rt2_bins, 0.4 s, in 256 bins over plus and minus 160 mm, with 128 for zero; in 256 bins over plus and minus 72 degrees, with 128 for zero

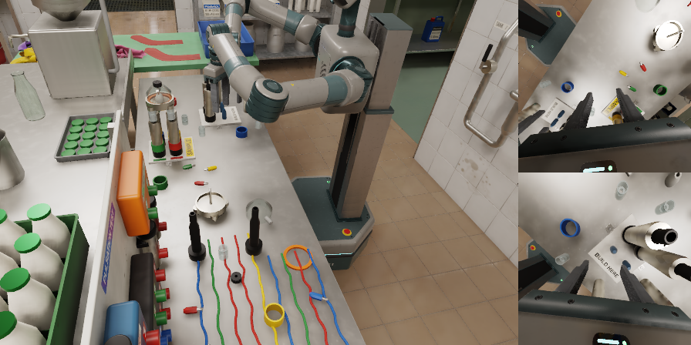R 499 -120 121, 0 -1 -100, 75 -66 0, 76. L 548 186 247, 1 -1 -100, 55 83 0, 56. Base. Camera 531 1359 888, -9 -77 -64, -100 9 4

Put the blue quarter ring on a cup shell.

0 109 197 105 128 128 128 104 112 217 125 128 128 128 144 128 128 128
